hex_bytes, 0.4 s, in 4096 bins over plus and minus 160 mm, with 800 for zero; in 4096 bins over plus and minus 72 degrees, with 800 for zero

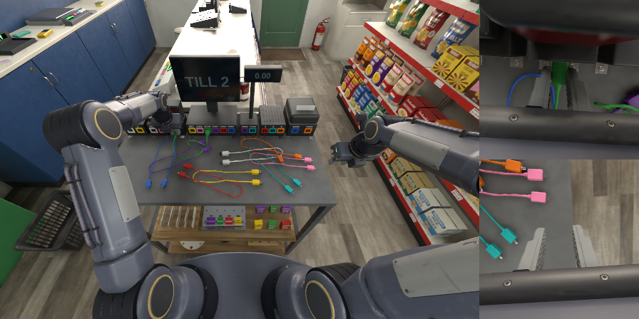R 330 495 383, 0 94 34, 100 0 0, 31. L -291 581 618, 1 94 34, 100 0 -1, 17. Base. Head 0 52. Camera 1506, 0 78 62, 100 0 0

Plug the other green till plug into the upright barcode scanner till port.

7F08027F2800800800B7D84480680E801814801FFF7F9800801800800
